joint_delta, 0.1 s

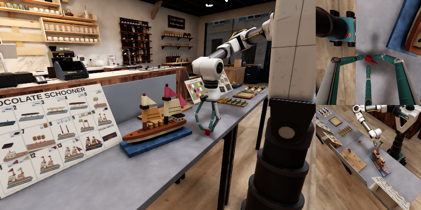R joints 84 50 -111 129 -111 73 -70, 302 -143 37, 0 0 -100, 89 -45 0, 34, tips 0 -23 199, 20 12 200, -20 12 200. Torso joints 385. Base. Camera -13 535 386, 66 -69 -30, -73 -68 -3

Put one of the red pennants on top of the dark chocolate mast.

R486497493488484489494501i500500500m500500500 B500500500
